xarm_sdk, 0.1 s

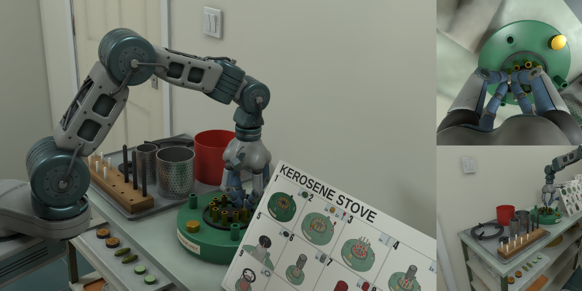R 482 -344 118, 0 0 -100, 37 93 0, 16, tips 0 -17 157, 18 0 157, 0 18 157, -18 0 158. Camera -439 -1031 752, 70 59 -40, 65 -76 2
arm.set_servo_cartesian([482.0, -343.8, 118.1, 179.8, -0.1, 158.5])
arm.set_gripper_position(85)
arm.move_thumb(0.0, -17.3, 157.2)
arm.move_index(17.6, 0.0, 157.4)
arm.move_middle(0.0, 17.7, 157.2)
arm.move_ring(-17.7, 0.0, 157.6)

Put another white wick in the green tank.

arm.set_servo_cartesian([482.3, -343.0, 131.0, 179.8, -0.1, 158.5])
arm.set_gripper_position(86)
arm.move_thumb(0.0, -17.2, 157.2)
arm.move_index(17.8, 0.0, 157.3)
arm.move_middle(0.0, 17.6, 157.1)
arm.move_ring(-17.8, 0.0, 157.6)
